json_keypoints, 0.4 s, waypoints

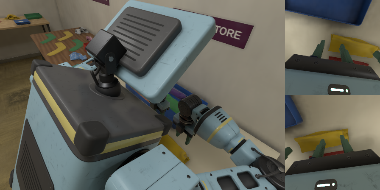R 419 -103 94, 4 -2 -100, -9 -100 2, 48. L 434 78 93, 4 -1 -100, -10 -100 0, 48. Base. Camera -43 -326 714, 52 59 -62, 76 -65 2
{"right": {"points": [414.7, -100.3, 213.8, 422.4, -69.0, 93.3, 416.5, -137.0, 94.6]}, "left": {"points": [430.0, 78.4, 212.7, 430.9, 44.1, 92.8, 437.5, 111.4, 92.7]}, "base": [0.0, 0.0, 0.000]}

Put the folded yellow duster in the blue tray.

{"right": {"points": [380.4, -124.9, 172.2, 383.8, -93.0, 51.7, 377.3, -160.9, 52.9]}, "left": {"points": [396.9, 53.3, 171.4, 393.5, 19.5, 51.4, 400.6, 86.8, 51.4]}, "base": [0.0, 0.2, 0.000]}
